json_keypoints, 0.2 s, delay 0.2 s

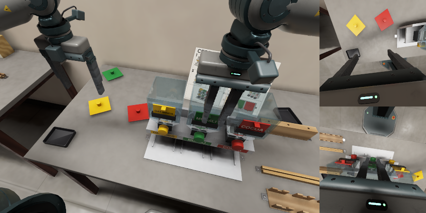R 396 -53 320, -4 0 -100, -1 100 0, 29. L 451 364 291, 0 0 -100, 1 -100 0, 114. Base. Camera 131 21 636, 64 16 -75, 24 -97 0
{"right": {"points": [401.2, -53.3, 440.2, 396.6, -77.6, 320.2, 396.2, -28.8, 320.3]}, "left": {"points": [451.1, 364.5, 411.5, 451.5, 297.1, 291.5, 449.8, 431.6, 291.4]}, "base": [0.0, 0.0, 0.000]}

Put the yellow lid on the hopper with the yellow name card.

{"right": {"points": [375.2, -158.2, 450.5, 371.8, -182.2, 330.5, 371.4, -133.4, 330.7]}, "left": {"points": [513.6, 412.1, 319.0, 515.8, 362.4, 199.2, 511.1, 461.1, 198.9]}, "base": [0.1, 0.1, 0.000]}
